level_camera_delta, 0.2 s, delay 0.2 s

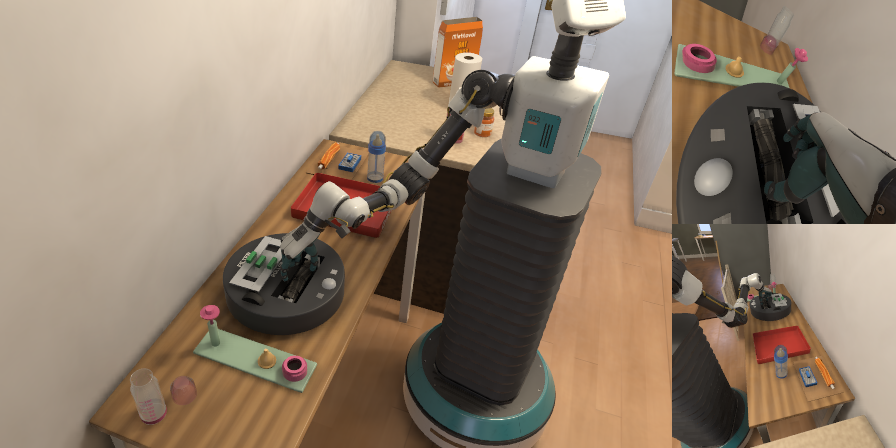R -90 1037 1092, 0 100 0, -88 0 -48, 44, tips 15 6 124, 15 87 125, 6 43 74, -10 40 66, -21 39 60. Base. Camera 1126, 1 62 78, 100 -1 0

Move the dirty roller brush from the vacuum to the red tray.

R500531500500500500480t501510500i500489500m500500500r500500500l500500500 B500500500
